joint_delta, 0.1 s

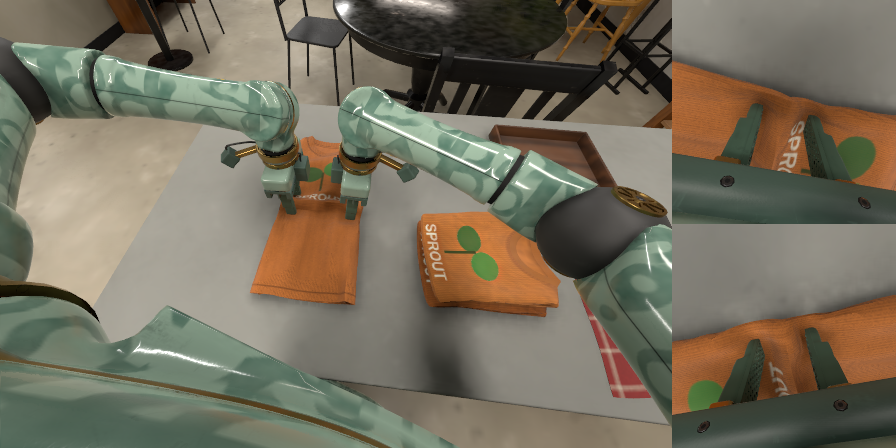R joints 87 -11 -86 64 108 -105 2, 488 123 16, -1 4 -100, -96 -27 0, 41. L joints 99 56 -104 117 107 -88 14, 453 242 16, 2 -4 -100, 96 28 1, 41. Torso joints 236. Base. Camera 173 26 456, 50 21 -84, 39 -92 0

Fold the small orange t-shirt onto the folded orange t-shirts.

R495500499496494505495495 L494500498497492506501495 B500500500
